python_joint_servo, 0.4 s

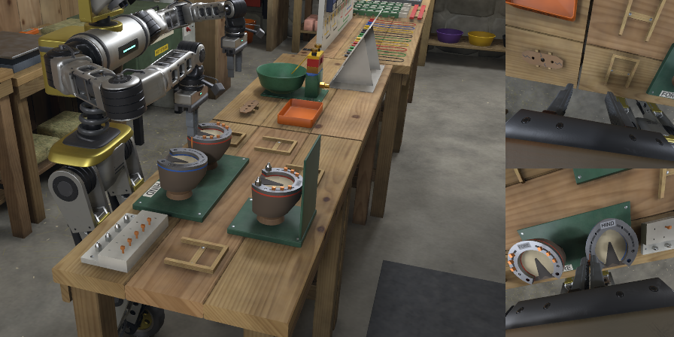R joints 92 39 -85 124 -85 95 88, 336 -108 1046, 0 0 -100, -5 -100 0, 5. L joints 135 95 -122 125 -86 103 28, 300 390 1063, 0 0 -100, -7 -100 0, 60. Torso joints 468. Base. Camera 864 -1457 1653, -23 87 -44, 96 27 2
right.servo_j([1.598, 0.674, -1.476, 2.165, -1.488, 1.651, 1.542])
right.gripper.move(0.005)
left.servo_j([2.362, 1.659, -2.133, 2.185, -1.493, 1.794, 0.483])
left.gripper.move(0.060)
torso.move(0.468)
base.move(0.000, 0.000, 0.000)

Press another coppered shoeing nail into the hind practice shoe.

right.servo_j([1.587, 0.677, -1.484, 2.165, -1.505, 1.643, 1.537])
right.gripper.move(0.000)
